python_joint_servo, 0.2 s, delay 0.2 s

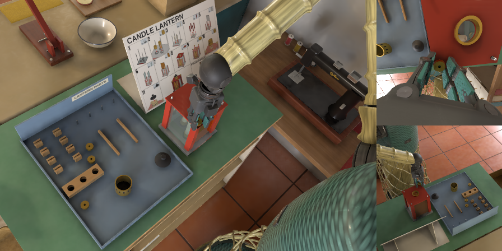R joints 138 36 39 132 -70 -54 105, 536 -141 213, -1 0 -100, -55 -84 0, 28. Torso joints 725. Base. Camera 356 394 1056, 19 -50 -85, -79 -59 17
arm.servo_j([2.401, 0.631, 0.686, 2.304, -1.214, -0.949, 1.837])
arm.gripper.move(0.028)
torso.move(0.725)
base.move(0.000, 0.000, 0.000)

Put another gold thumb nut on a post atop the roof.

arm.servo_j([2.407, 0.632, 0.691, 2.300, -1.202, -0.955, 1.827])
arm.gripper.move(0.035)
